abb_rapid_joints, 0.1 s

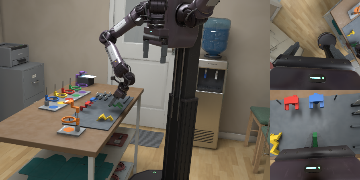R joints 43 38 -108 102 -56 -77 15, 298 -212 52, 39 -37 -84, -69 -73 0, 13. L joints -17 128 17 111 -71 31 128, 424 376 458, 0 0 -100, 0 -100 0, 110. Torso joints 925. Base. Camera 1132 1329 661, -53 -80 -28, -84 53 5
T_ROB_R: MoveAbsJ [42.9,37.7,-107.9,101.8,-56.4,-76.5,15.0], vmax, fine, tool0;
T_ROB_R: g_MoveTo 13.4;
T_ROB_L: MoveAbsJ [-16.8,127.5,16.5,111.5,-71.4,31.3,127.9], vmax, fine, tool0;
T_ROB_L: g_MoveTo 110.0;
Set_torso [925.0];
Set_base [0.0,0.0,0.0];

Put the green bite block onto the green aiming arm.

T_ROB_R: MoveAbsJ [45.1,46.4,-104.1,110.5,-60.4,-73.9,14.4], vmax, fine, tool0;
T_ROB_R: g_MoveTo 0.4;
T_ROB_L: MoveAbsJ [-16.9,127.6,16.6,111.5,-71.4,31.3,127.9], vmax, fine, tool0;
